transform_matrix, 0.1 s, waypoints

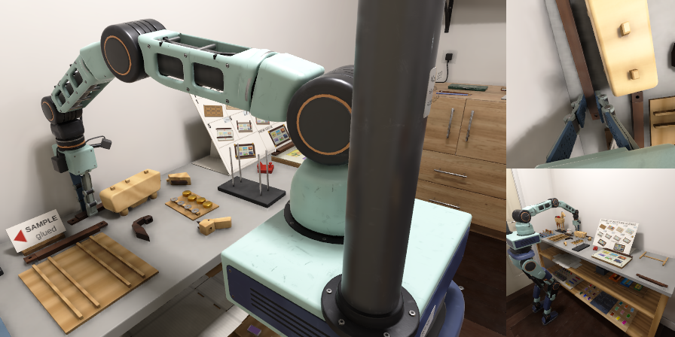R 727 101 27, 9 1 -100, -99 -9 -9, 21. Base. Camera -171 378 477, 63 -66 -41, -74 -66 -6
matrix: 0.092 -0.992 0.087 0.727 -0.996 -0.092 0.008 0.101 0.000 -0.088 -0.996 0.027; gripper: 0.021
base: 0.000 0.000 0.000

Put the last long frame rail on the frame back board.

matrix: 0.078 -0.993 0.089 0.727 -0.997 -0.078 0.005 0.101 0.002 -0.089 -0.996 0.040; gripper: 0.000
